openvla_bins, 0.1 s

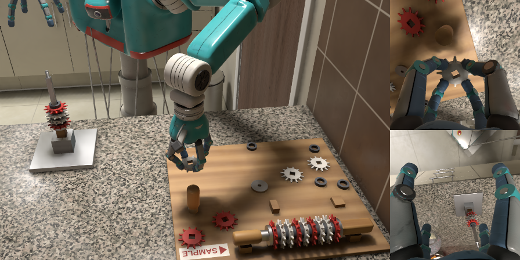R -430 -311 1089, 0 81 59, 71 42 -57, 126, tips 0 -73 123, 72 0 123, 0 72 123, -72 0 123. L -10 67 881, 1 80 59, -86 32 -41, 34, tips 0 23 123, 23 0 123, 0 -24 123, -24 0 123. Base. Camera 1568, 0 -81 -59

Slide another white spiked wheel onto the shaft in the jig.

128 128 128 128 128 128 255 128 128 128 128 128 128 128 128 128 128 128 128 111 121 125 128 130 129 38 128 128 128 128 128 128 128 128 128 128 128 128 128 128 128
